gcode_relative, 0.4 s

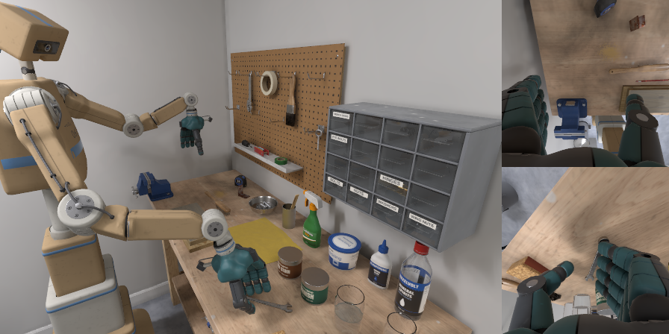R 499 -673 49, 30 -23 -93, 64 77 1, 44, tips 0 -37 181, 43 34 183, 14 34 183, -14 34 183, -43 34 183. L 653 242 273, 0 0 -100, 0 -100 0, 156, tips 0 97 180, 43 -93 183, 14 -93 183, -14 -93 183, -43 -93 183. Camera 183 -1260 715, 45 82 -35, 87 -49 -2

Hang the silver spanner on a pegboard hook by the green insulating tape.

T1 G91 G1 X0.2 Y-0.4 Z-1.4 A0.0 B0.0 C0.0 S45.9
T2 G91 G1 X0.1 Y-0.1 Z0.0
